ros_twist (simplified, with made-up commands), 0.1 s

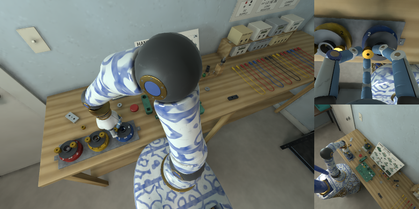R 332 216 83, 1 0 -100, -46 -89 -1, 24, tips 0 -19 146, 19 12 148, -17 11 146. Base. Head -22 55. Camera 7 124 675, 53 -21 -82, -37 -93 0

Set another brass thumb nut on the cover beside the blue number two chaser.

twist: {linear: {x: -0.004, y: -0.002, z: -0.004}, angular: {x: 0.00, y: 0.00, z: 2.00}}
gripper: {position: 0.034}
thumb: {thumb_x: 0.000, thumb_y: -0.022, thumb_z: 0.003}
index: {index_x: 0.025, index_y: 0.014, index_z: -0.002}
middle: {middle_x: -0.019, middle_y: 0.005, middle_z: -0.003}
cmd_vel: {linear: {x: 0.000, y: 0.000}, angular: {z: 0.00}}
head: {pan: 0.00, tilt: 0.00}
